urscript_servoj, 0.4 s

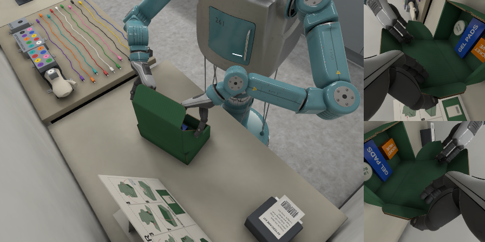R joints 51 32 -46 112 44 -65 -39, 546 -90 993, 64 -9 -77, 13 99 -1, 42, tips 14 17 124, 21 75 125, 4 73 125. L joints 61 45 -62 119 40 -59 -17, 530 126 993, 62 17 -77, -27 96 0, 41, tips 14 -18 124, 21 -75 125, 4 -74 125. Torso joints 326. Base. Camera 864 461 1700, -40 -43 -81, -65 75 -8
servoj([0.8843, 0.5552, -0.7998, 1.9544, 0.7660, -1.1365, -0.6774]) # right
rq_move(144) # right
set_thumb([0.014, 0.017, 0.124]) # right
set_index([0.021, 0.075, 0.125]) # right
set_middle([0.004, 0.073, 0.125]) # right
servoj([1.0657, 0.7825, -1.0838, 2.0793, 0.6992, -1.0230, -0.3002]) # left
rq_move(145) # left
set_thumb([0.014, -0.018, 0.124]) # left
set_index([0.021, -0.075, 0.125]) # left
set_middle([0.004, -0.074, 0.125]) # left
set_torso([0.326])
set_base([0.000, 0.000, 0.0000])

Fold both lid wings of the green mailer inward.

servoj([0.8650, 0.4213, -0.8417, 1.9996, 0.4403, -1.3165, -0.3775]) # right
rq_move(145) # right
set_thumb([0.017, 0.019, 0.124]) # right
set_index([0.022, 0.075, 0.125]) # right
set_middle([0.004, 0.077, 0.126]) # right
servoj([1.0446, 0.6184, -1.0932, 2.1010, 0.4284, -1.3095, -0.0145]) # left
rq_move(146) # left
set_thumb([0.016, -0.019, 0.124]) # left
set_middle([0.004, -0.077, 0.126]) # left
set_base([0.000, 0.000, 0.0001])
